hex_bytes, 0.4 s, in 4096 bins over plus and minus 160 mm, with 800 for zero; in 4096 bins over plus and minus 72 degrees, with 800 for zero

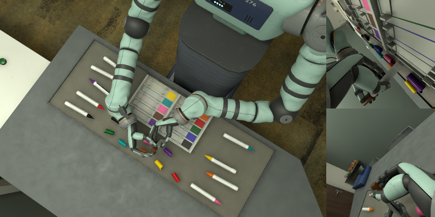R -35 952 44, 91 -12 -39, -34 30 -89, 12, tips 13 25 104, 17 51 105, 4 50 105. L -17 1010 69, -25 33 -91, 94 -16 -31, 10, tips 12 -26 105, 17 -49 106, 4 -49 105. Base. Camera 1893, 0 98 19, 100 0 0

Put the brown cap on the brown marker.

85F8097FF80E78A836C4980479D81180184D80A7FF84D80C800800800800800800FFF800800800800800800800800800800800800
